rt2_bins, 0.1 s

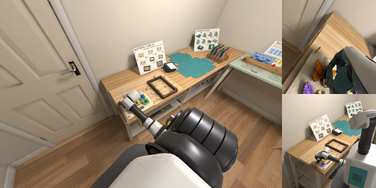R 483 -337 44, 3 -1 -100, 98 -21 3, 0, tips 16 41 106, 19 50 107, 7 46 61, -10 44 54, -23 42 50. Base. Head -46 49. Camera 47 -60 739, 46 -47 -75, -72 -70 0

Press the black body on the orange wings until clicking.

0 128 128 126 128 128 128 255 127 124 130 128 132 130 128 128 128 128 129 127 128 129 127 128 128 128 128 128
